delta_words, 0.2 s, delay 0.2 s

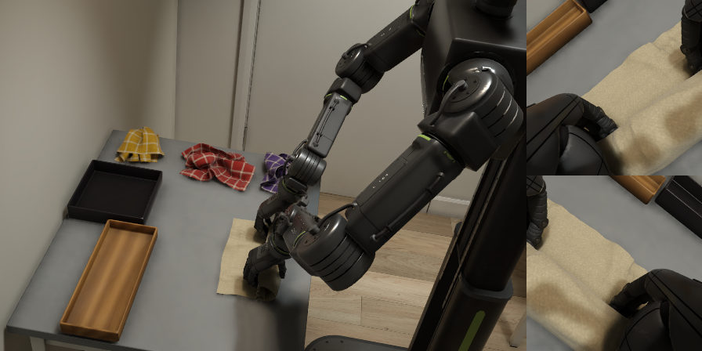R 144 1088 1116, 26 95 -16, -95 28 13, 42, tips 13 6 104, 18 60 106, 4 61 106, -11 60 102, -23 54 92. L 126 1087 991, 29 96 8, 95 -27 -13, 41, tips 12 -9 105, 17 -62 105, 3 -63 106, -11 -65 102, -23 -59 92. Base. Camera 1111, 7 63 77, 99 -11 0

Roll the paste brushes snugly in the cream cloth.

R left 5 up 5 away 1 tipnear 2 tipright 16 close 15t501519498i500489498m500494498r500498500l500500500 L left 6 up 6 away 1 tipnear 2 tipright 16 close 15t502482497i500509498m500505499r500502500l500501500 B500500500
